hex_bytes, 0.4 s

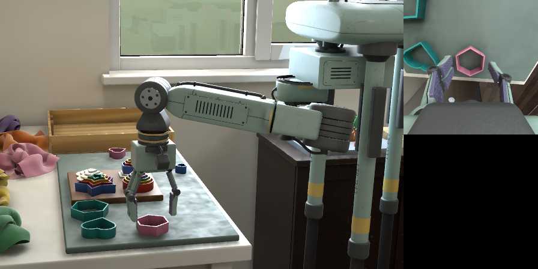R -92 487 1288, 0 100 0, 95 0 32, 75. Base. Camera 547, 1 24 97, 100 -2 0

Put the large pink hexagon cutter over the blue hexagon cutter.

8047FB8ED7FF7FF80D607800800800
